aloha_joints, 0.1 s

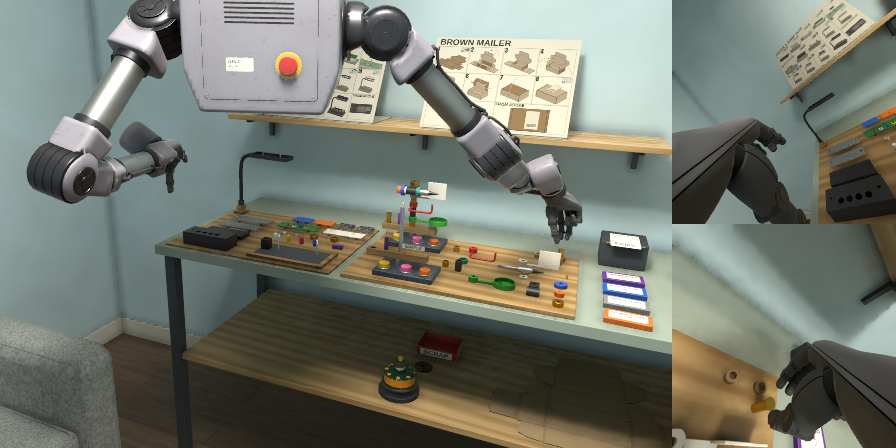R joints 4 45 59 19 -42 30, 394 -739 874, -13 -15 -98, 76 -65 0, 28, tips 15 25 125, 22 68 126, 5 68 125, -11 40 66, -27 38 59. L joints -44 21 136 -17 -27 34, 339 309 1030, 50 0 -86, -86 0 -50, 96, tips 15 12 123, 26 -105 124, 5 -106 125, -16 -106 122, -40 -102 103. Torso joints 651. Base. Camera -1147 -195 1377, 95 5 -30, 6 -100 2
[-0.774, 0.359, 2.381, -0.290, -0.474, 0.592, 1.00, 0.015, 0.012, 0.123, 0.026, -0.105, 0.124, 0.005, -0.106, 0.125, -0.016, -0.106, 0.122, -0.040, -0.102, 0.103, 0.066, 0.790, 1.027, 0.324, -0.740, 0.531, 0.29, 0.015, 0.025, 0.125, 0.022, 0.068, 0.126, 0.005, 0.068, 0.125, -0.011, 0.040, 0.066, -0.027, 0.038, 0.059, 0.651, 0.000, 0.000, 0.000]

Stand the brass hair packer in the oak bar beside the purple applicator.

[-0.774, 0.358, 2.382, -0.288, -0.475, 0.589, 1.00, 0.015, 0.012, 0.123, 0.026, -0.105, 0.124, 0.005, -0.106, 0.125, -0.016, -0.106, 0.122, -0.040, -0.102, 0.103, 0.108, 0.768, 0.945, 0.314, -0.693, 0.487, 0.29, 0.015, 0.025, 0.125, 0.022, 0.069, 0.126, 0.005, 0.068, 0.125, -0.011, 0.040, 0.066, -0.027, 0.038, 0.059, 0.651, 0.000, 0.000, 0.000]
